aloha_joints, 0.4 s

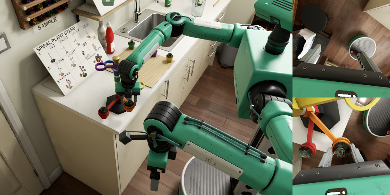R joints 96 2 -104 70 -79 79 145, 633 89 114, 0 0 -100, -98 -20 0, 49. L joints 6 108 9 104 111 -100 17, 435 547 335, 0 0 -100, 0 -100 0, 110. Torso joints 700. Base. Camera 415 933 979, 11 -72 -69, -98 -18 3
[0.099, 1.876, 0.166, 1.820, 1.936, -1.742, 0.292, 1.00, 1.682, 0.027, -1.814, 1.226, -1.385, 1.382, 2.538, 0.45, 0.700, 0.000, 0.000, 0.000]

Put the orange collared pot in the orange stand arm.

[0.098, 1.876, 0.166, 1.819, 1.936, -1.742, 0.292, 1.00, 1.681, 0.022, -1.814, 1.221, -1.384, 1.384, 2.537, 0.56, 0.700, 0.000, 0.000, 0.001]
